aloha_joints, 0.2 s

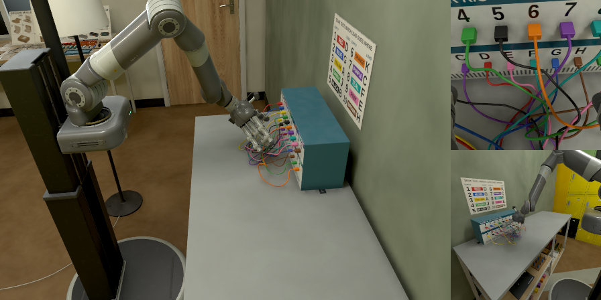R joints 15 49 35 120 54 -51 65, 693 119 140, 73 -4 -68, -11 -99 -7, 152, tips 0 -93 176, 30 123 159, 0 91 178, -30 124 157. Torso joints 889. Base. Camera 477 -1133 893, 3 83 -55, 100 -7 -5
[0.253, 0.852, 0.619, 2.091, 0.946, -0.888, 1.138, 1.00, 0.000, -0.093, 0.176, 0.030, 0.123, 0.159, 0.000, 0.091, 0.178, -0.030, 0.124, 0.157, 0.889, 0.000, 0.000, 0.000]

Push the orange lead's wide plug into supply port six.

[0.255, 0.905, 0.617, 2.047, 0.929, -0.896, 1.126, 1.00, 0.000, -0.092, 0.176, 0.030, 0.125, 0.157, 0.000, 0.091, 0.178, -0.030, 0.124, 0.157, 0.890, 0.000, 0.000, 0.000]
